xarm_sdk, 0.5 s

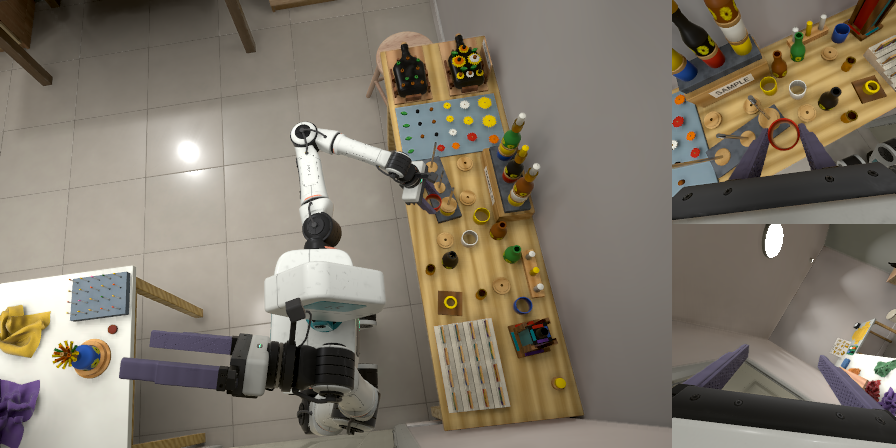R -105 -147 1023, -97 8 24, -20 36 -91, 128. L 385 402 157, 44 -11 -89, -23 -97 0, 53. Base. Camera 224 -209 1694, -10 33 -94, 99 0 -10
right.set_servo_cartesian([-104.8, -147.1, 1023.0, -75.2, -19.4, 80.1])
right.set_gripper_position(850)
left.set_servo_cartesian([385.2, 402.1, 156.6, 179.7, -27.1, -13.3])
left.set_gripper_position(354)
base.move(0.0, 0.0, 0.0)

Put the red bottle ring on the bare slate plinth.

right.set_servo_cartesian([-105.3, -147.2, 1022.9, -75.2, -19.4, 80.1])
left.set_servo_cartesian([415.2, 488.8, 212.7, 179.9, -27.2, 3.7])
left.set_gripper_position(289)
base.move(-0.1, 0.0, 0.0)
